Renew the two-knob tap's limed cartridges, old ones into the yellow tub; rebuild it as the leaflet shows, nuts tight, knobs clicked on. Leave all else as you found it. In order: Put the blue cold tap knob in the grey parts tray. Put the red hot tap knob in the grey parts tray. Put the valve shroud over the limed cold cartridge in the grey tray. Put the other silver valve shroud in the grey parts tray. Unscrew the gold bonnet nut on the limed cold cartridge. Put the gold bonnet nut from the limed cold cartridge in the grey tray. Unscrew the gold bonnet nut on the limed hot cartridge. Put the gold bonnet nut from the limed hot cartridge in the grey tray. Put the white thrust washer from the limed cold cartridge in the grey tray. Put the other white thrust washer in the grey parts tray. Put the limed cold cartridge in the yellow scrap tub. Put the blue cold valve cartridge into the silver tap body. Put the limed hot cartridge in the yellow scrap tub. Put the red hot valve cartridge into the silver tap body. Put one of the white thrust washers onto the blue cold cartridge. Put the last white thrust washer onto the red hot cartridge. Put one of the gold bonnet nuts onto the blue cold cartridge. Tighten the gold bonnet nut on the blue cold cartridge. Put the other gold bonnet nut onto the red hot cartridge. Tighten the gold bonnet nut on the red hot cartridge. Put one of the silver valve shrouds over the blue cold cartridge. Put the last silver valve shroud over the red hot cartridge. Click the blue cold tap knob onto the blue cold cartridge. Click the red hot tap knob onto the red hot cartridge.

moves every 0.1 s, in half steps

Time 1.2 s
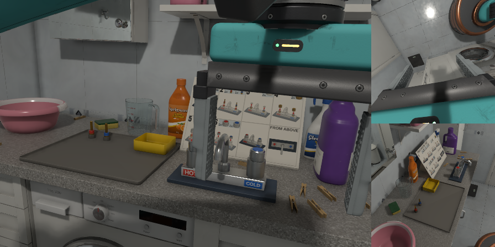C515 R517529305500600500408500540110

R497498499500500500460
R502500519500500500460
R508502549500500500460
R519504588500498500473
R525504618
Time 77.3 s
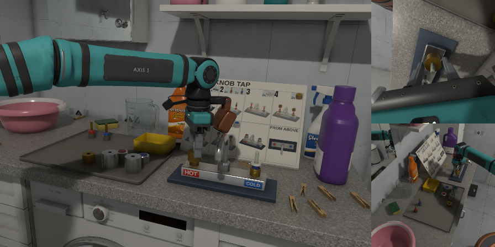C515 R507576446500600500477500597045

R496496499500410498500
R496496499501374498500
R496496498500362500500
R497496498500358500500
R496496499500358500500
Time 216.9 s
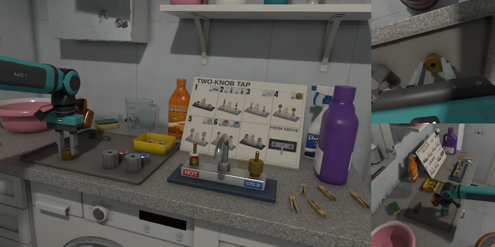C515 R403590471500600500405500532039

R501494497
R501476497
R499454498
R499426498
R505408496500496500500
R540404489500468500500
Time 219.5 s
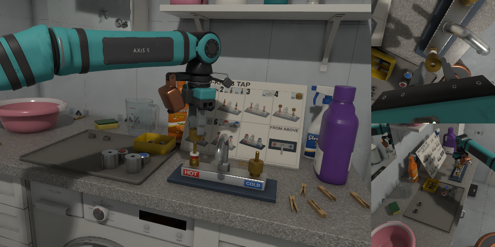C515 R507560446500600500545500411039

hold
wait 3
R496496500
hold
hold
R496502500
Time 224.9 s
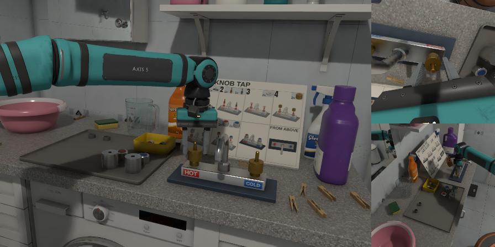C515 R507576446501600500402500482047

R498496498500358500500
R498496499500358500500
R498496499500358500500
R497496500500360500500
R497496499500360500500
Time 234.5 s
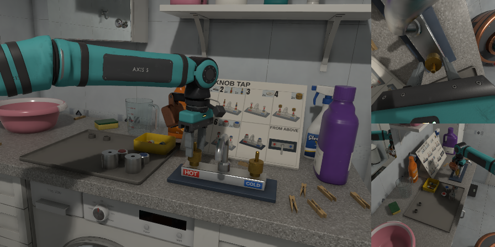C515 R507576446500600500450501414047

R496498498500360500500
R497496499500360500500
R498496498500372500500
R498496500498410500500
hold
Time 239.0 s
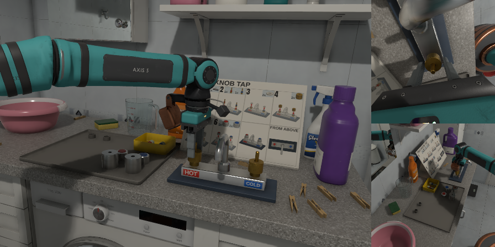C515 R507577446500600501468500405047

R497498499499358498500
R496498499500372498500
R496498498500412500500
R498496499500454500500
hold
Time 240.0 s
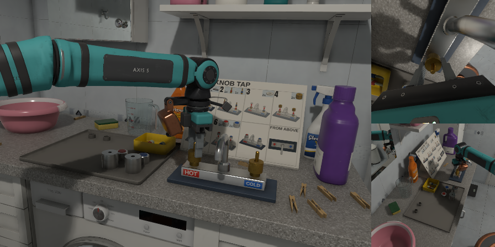C515 R507577446500600501527501404039

R496498499500638500500
R496498500500642500500
R496498498500642500500
R496498499500642500500
R497498499500642500500
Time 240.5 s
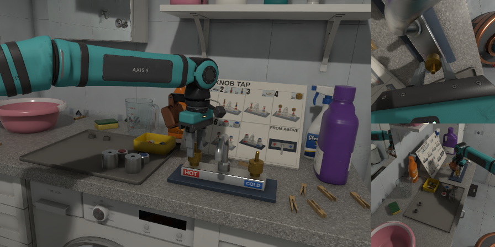C515 R507577446500600500443501418039

R497498500501642502500
R497498500502642501500
R497498501502642501500
R498498499499642502500
R498498500500642502500
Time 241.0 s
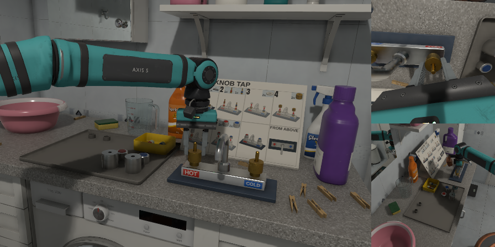C515 R507577446501600500401501514039

R498498500500642502500
R498498501502642499500
R498498501502642499500
R497498500501628499500
R497498500501588498500
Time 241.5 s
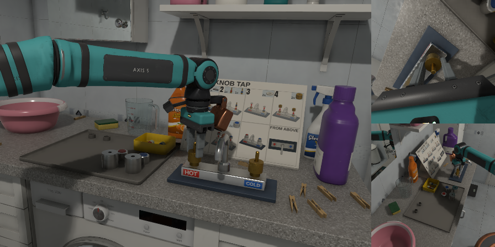C515 R507577446500600500458500591039

R498498499501546498500
hold
hold
hold
R498498500502456500510
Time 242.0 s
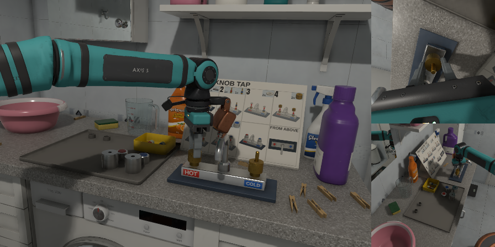C515 R507577446500600500477500597039

R498498500500410500508
R498498499500372500500
R498496499500360500500
R498496499500358500500
R499496499500356500500
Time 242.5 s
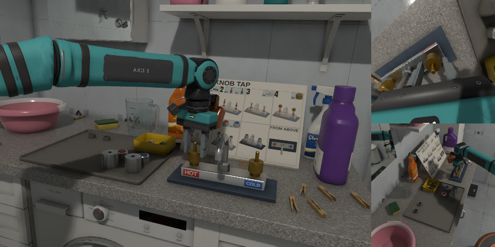C515 R507577446500600500415500553047

R497496499502356499500
R496496500502356499500
R496498499500356500500
R498498498500356500500
R498498499500356500500
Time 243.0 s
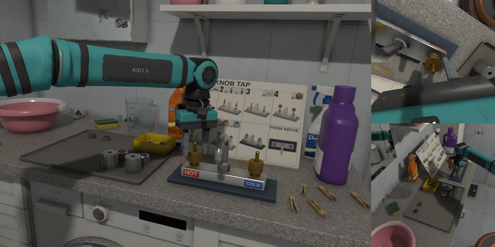C515 R507577446500600500406500465047

R498496499500358500500
R498496499500358500500
R497496500500358500500
R497498499500356500500
R497498499500364500500
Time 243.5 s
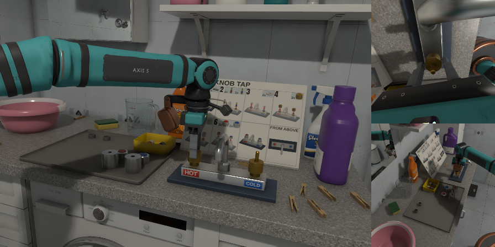C515 R507577446500600501490501401047

R498498498500400500500
hold
hold
hold
hold
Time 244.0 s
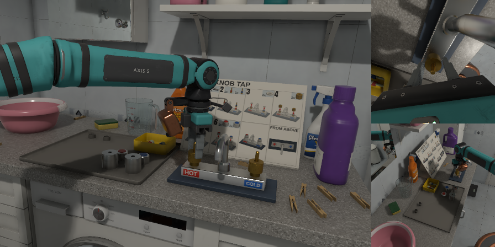C515 R507577446499600501533501406047

hold
R496496499498544499483
R496496499498590499500
R496496499500628500500
R498498500500640500500
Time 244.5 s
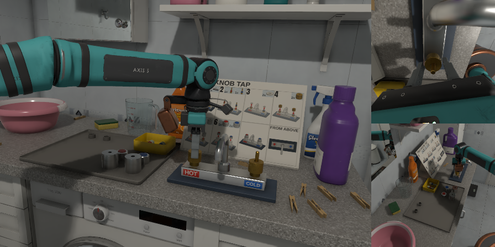C515 R507577446500600500496500400047

R498498498502642500500
R498498499500642500500
R497498499500642500500
R497498500500642500500
R499498499500642500500
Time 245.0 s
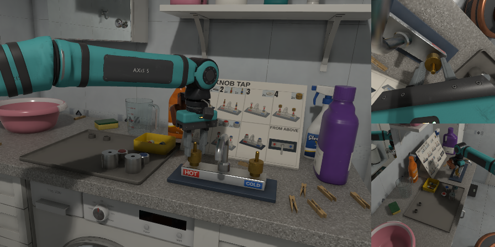C515 R507577446500600500414500450039

R498498499500644500500
R498498499500640500500
R498498500500622500500
R498498498500600500500
R498498499500582500500
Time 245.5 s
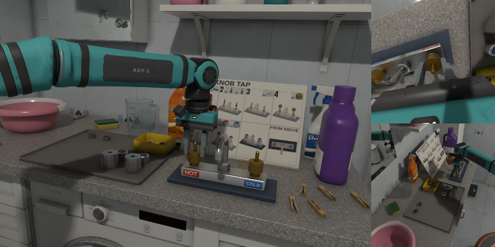C515 R507577446500600500410500543039

R497498499500574500500
R497498499500572500500
R497498499500572500500
R497498500500572500500
R497498500500572500500
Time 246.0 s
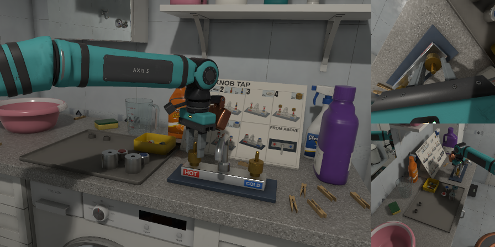C515 R507577446500600500439500579039

R498498499500572500500
R498498499500568500500
R498498499500550500500
hold
hold
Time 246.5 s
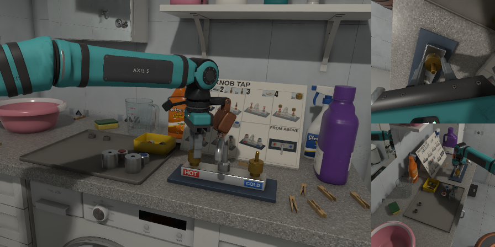C515 R507577446500600500476500597039

hold
hold
R498498500500462500510
R498498500500422500508
R496498499500390500500
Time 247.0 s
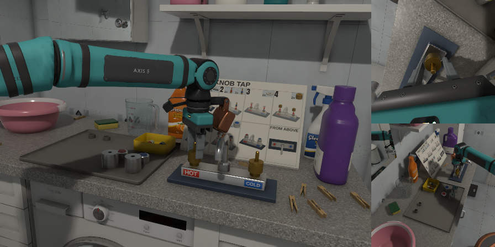C515 R507577446500600500462500592047

R496496498501386498500
R497496498501416498500
R499496499500452500500
hold
R497498500500496500500
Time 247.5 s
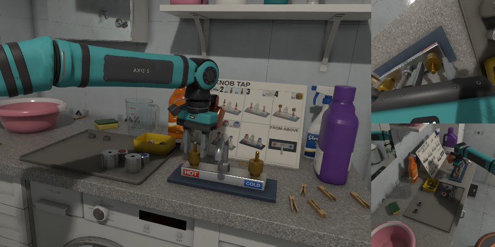C515 R507577446500600500419500559047

hold
R496496498
hold
hold
hold
R497498500500500500483
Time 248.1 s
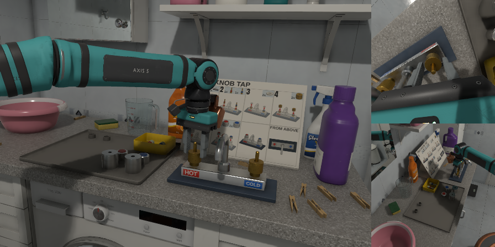C515 R507577446500600500420500559047

hold
hold
hold
R497498500500504500500
R497498500500528500500
R497498500500550500500
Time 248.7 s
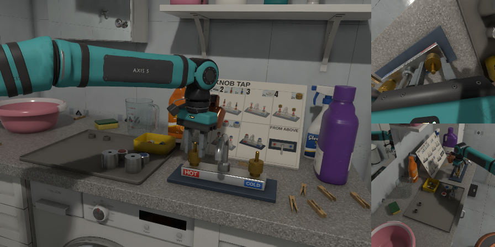C515 R507577446500600500424500565038

R497498500500550500500
hold
hold
hold
hold
R498498499500514500500
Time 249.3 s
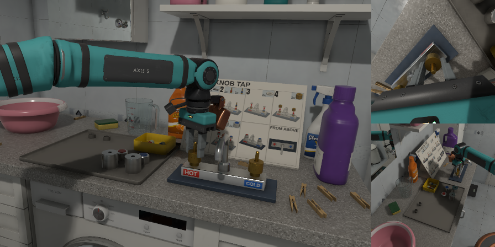C515 R507577446500600500436500577038

R498498499500528500500
R497498497500540500500
R497498498500544500500
R497496498500544500500
R498496499500500500500
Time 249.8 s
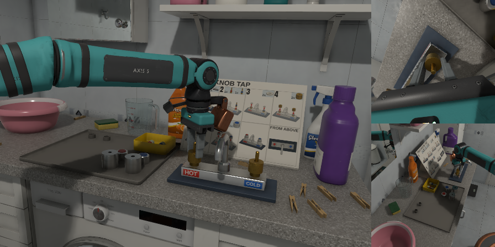C515 R507577446500600500455500589038

hold
hold
hold
hold
R497496498500496500527
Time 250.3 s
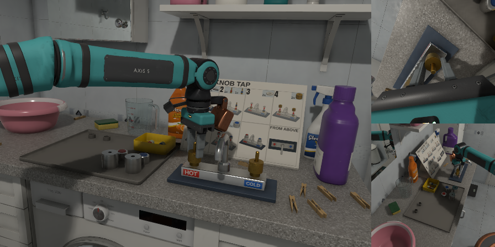C515 R507577446500600500451500587038

hold
hold
hold
hold
R498486499
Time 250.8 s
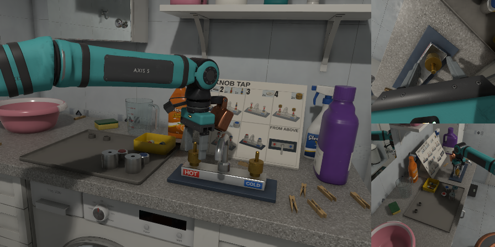C515 R507577446499600500450500586065

R498470499
R498446499
R496426500
R473422503501488498500
R436430507500468500500
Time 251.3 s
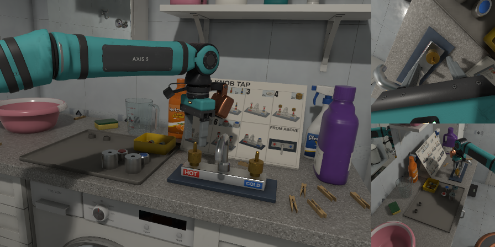C515 R506566446500600500447500585065

R395458512500450500500
R367492515500440500500
R355524516500436500500
R351542517500436500500
R355552517501434501500
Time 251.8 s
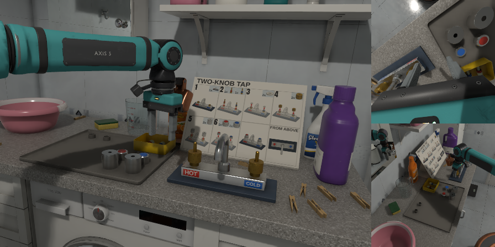C515 R479567450500600499417501556065

R362560515501436502500
R386562513501448502500
R418562509
R452548504
R477528501
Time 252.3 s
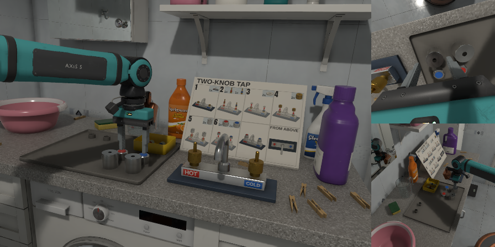C515 R461579452500600499405500531065

hold
hold
R497500499500498500500
hold
hold
hold
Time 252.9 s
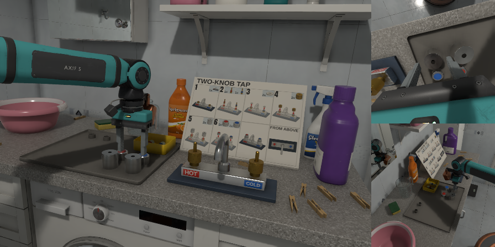C515 R460580452500600500405500530065

R501502502
R501508504
R501520504
R501528502
R498530501
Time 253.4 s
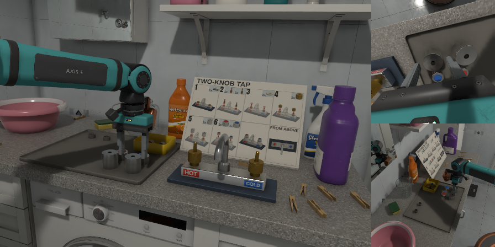C515 R460583453500600500405500530065

R497526499
R497518499
hold
hold
hold
hold
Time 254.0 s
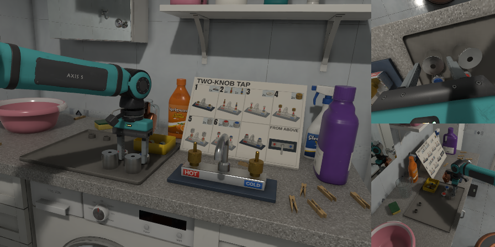C515 R460587453500600500405500530065

R499496498500500500475
hold
hold
R497498499
R497486499
R497466499
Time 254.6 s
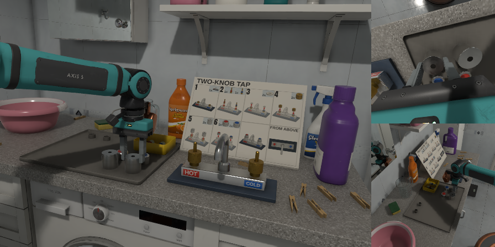C515 R460586453500600500405500530049

R497438499
R497416499
R508390498
R521368493
R552362486500502500500
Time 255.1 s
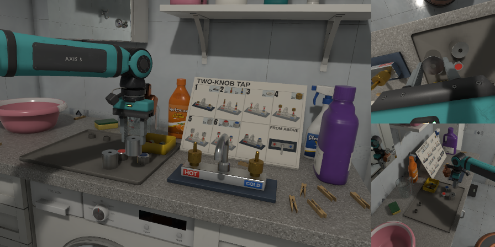C515 R461569452500600500405500530049

R587372477
R622398469
R646424463
R660444461
R665452457
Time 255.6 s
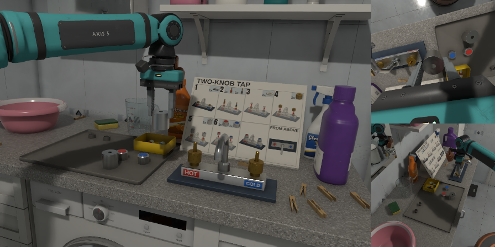C515 R485549447499600500405499531049

R667456458
R667456458
R665458459499502498500
R665458459
R665466456
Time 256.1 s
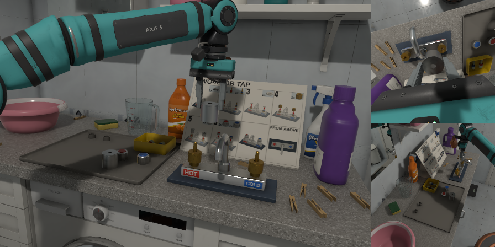C515 R518540439499600500405499532049

R667482457
R649522460
R618572469
R577602478
R540604488
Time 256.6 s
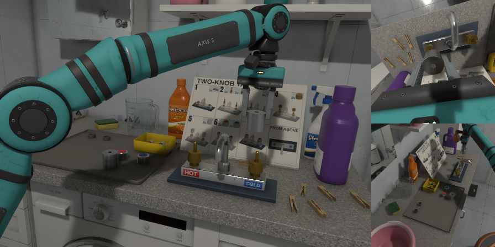C515 R546546432499600500405499532049

R515580495
R502546499
hold
hold
hold
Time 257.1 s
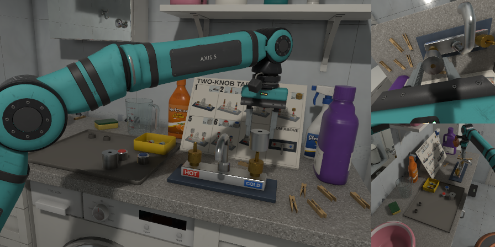C515 R549557432500600500405500532049

R497498499
hold
R497502499
R498508501
R498524501
R498540501
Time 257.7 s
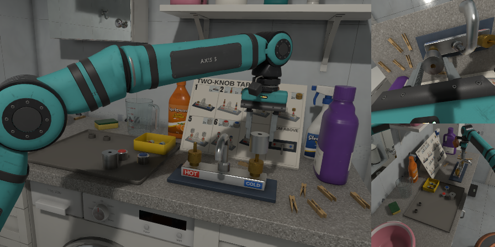C515 R549559432500600500405500532049

R497552499
R497558499
R496558499
R496556499
R497552499
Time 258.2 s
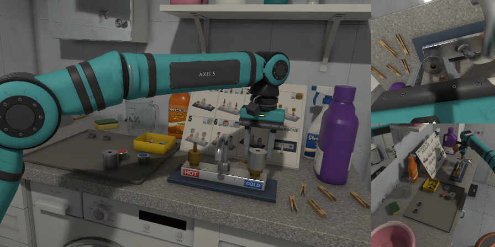C515 R549571432500600500405500532049

R497544499
R497528499
hold
hold
hold
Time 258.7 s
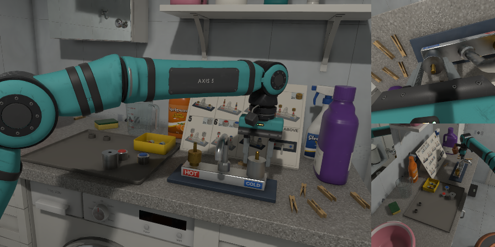C515 R549577432500600500405500532049

R497500499500500500516
hold
R497498499
hold
R497486499
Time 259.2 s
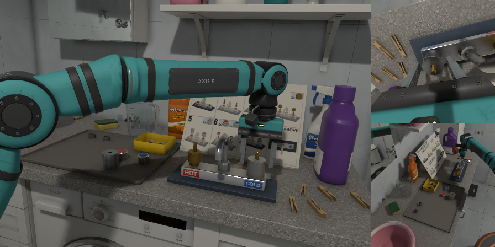C515 R549577432500600500405500532065

R497472499
R497450499
R497430499
R492402501
R484372503
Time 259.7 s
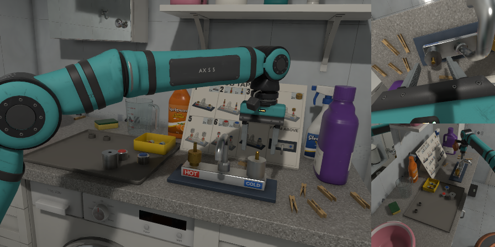C515 R549565432500600500405500532065

R456364508
R415380518
R374424528
R345470535
R334506539
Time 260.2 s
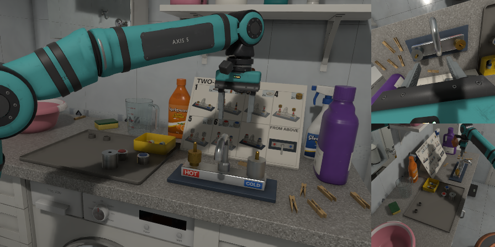C515 R532547436500600500405500532065

R332526540
R332534540
R332536540
R330536540
R330536540
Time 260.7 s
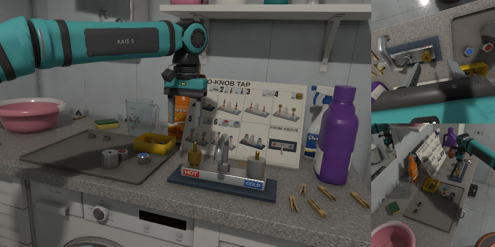C515 R495555445501600500405501532065

R330536540
R331536542
R331538542
R333538542
R338550538
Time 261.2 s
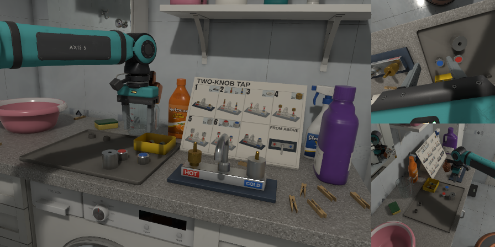C515 R461563454501600500405501532065

R351566535
R381580528
R420584519
R455568511
R480542504
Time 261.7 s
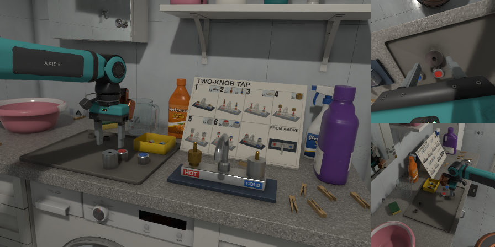C515 R442577459501600500405501532065

hold
hold
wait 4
R501498497
hold
hold
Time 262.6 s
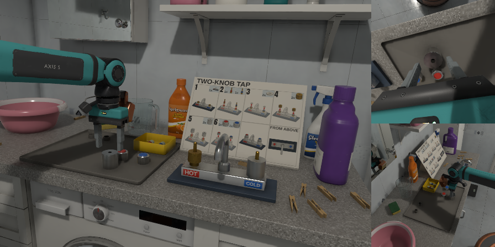C515 R441580459500600500405500532065

hold
hold
R499502498
R499508498
R499518498
R500528500
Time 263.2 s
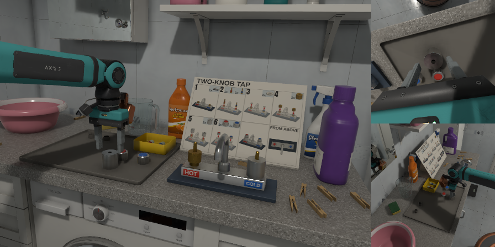C515 R441581459500600500405500532065

R500530500
R497528499
R497518499
hold
hold
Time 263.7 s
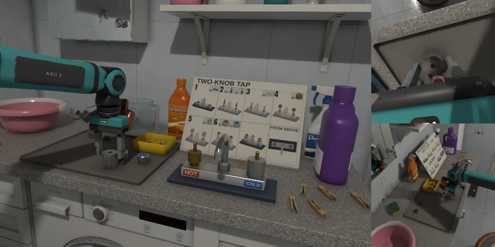C515 R441586459500600500405500532065

R499498498
hold
hold
R499498498500500500475
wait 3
R499486498
